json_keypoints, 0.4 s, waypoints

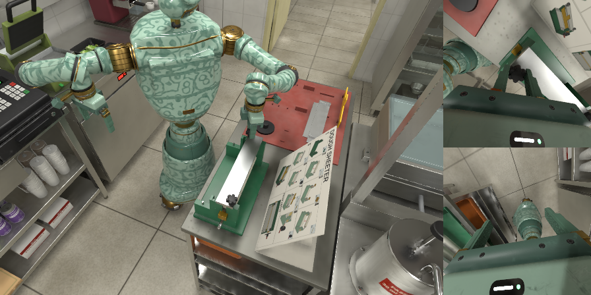R 359 -358 1140, 0 0 -100, -77 -64 0, 110. L 503 160 1063, 0 0 -100, 98 -21 0, 32. Base. Camera 1132 -193 1780, -62 23 -75, 33 94 1
{"right": {"points": [358.6, -357.7, 1260.1, 408.6, -316.1, 1140.1, 309.0, -399.8, 1140.2]}, "left": {"points": [502.9, 159.5, 1183.4, 528.0, 154.8, 1063.3, 477.6, 165.4, 1063.4]}, "base": [0.0, 0.0, 0.000]}

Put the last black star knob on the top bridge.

{"right": {"points": [359.0, -357.7, 1260.1, 408.9, -316.1, 1140.0, 309.4, -399.8, 1140.1]}, "left": {"points": [504.1, 159.7, 1182.8, 535.6, 154.6, 1062.7, 471.4, 165.5, 1063.0]}}
